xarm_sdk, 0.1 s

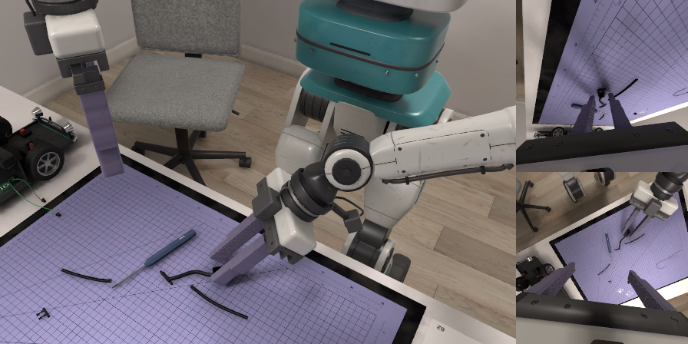R 607 -137 249, 0 0 -100, 56 83 0, 128. L 568 10 31, 43 -51 -75, 76 65 0, 32. Camera 882 277 601, -62 -40 -68, -55 84 1
right.set_servo_cartesian([606.6, -137.1, 248.8, 179.9, 0.2, 146.0])
right.set_gripper_position(850)
left.set_servo_cartesian([568.4, 9.8, 31.2, 180.0, 41.8, 130.5])
left.set_gripper_position(212)

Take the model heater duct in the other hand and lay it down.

right.set_servo_cartesian([606.7, -137.1, 248.9, 179.9, 0.2, 146.0])
left.set_servo_cartesian([567.5, 9.2, 57.2, 180.0, 41.7, 130.5])
